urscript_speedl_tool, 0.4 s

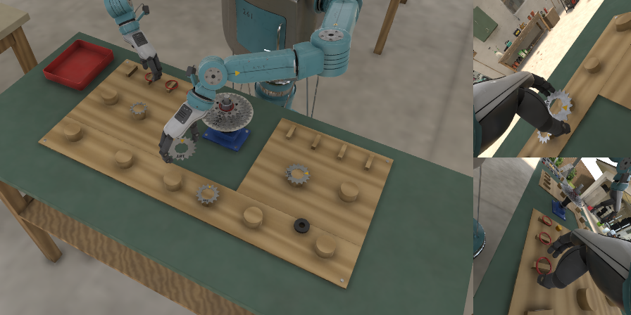R -265 922 1074, 1 100 -1, 61 -1 -79, 51, tips 15 14 124, 24 80 126, 6 80 126. L -127 844 692, 1 100 0, 71 -1 70, 74, tips 15 -2 124, 24 -91 125, 6 -92 125. Base. Camera 960, 1 79 62, 100 -2 0

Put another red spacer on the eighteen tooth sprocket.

speedl(in_tool([0.000, 0.000, 0.000, 0.00, 0.00, 0.00]), a=5) # right
rq_move(120) # right
set_thumb([0.000, 0.000, 0.000]) # right
set_index([0.000, 0.000, 0.000]) # right
set_middle([0.000, 0.000, 0.000]) # right
speedl(in_tool([0.030, 0.185, -0.137, -0.14, 0.00, 0.51]), a=5) # left
rq_move(97) # left
set_thumb([0.000, 0.000, 0.000]) # left
set_index([0.000, 0.000, 0.000]) # left
set_middle([0.000, 0.000, 0.000]) # left
set_base([0.000, 0.000, 0.000])
